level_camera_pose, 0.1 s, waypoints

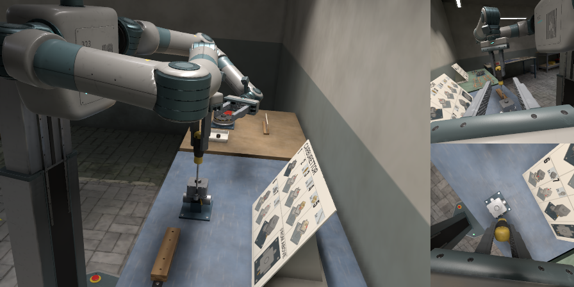R -21 406 1004, 0 100 0, 68 0 -73, 33. L 59 374 1207, -45 3 -89, -89 -1 45, 56. Base. Camera 660, 2 37 93, 100 -6 0
R495601501500600500568500427033 L515594552455503411411499545056 B500500500

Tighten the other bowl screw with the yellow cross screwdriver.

R494602501500600500595500470000 L515594552455503411411500545056 B499500500
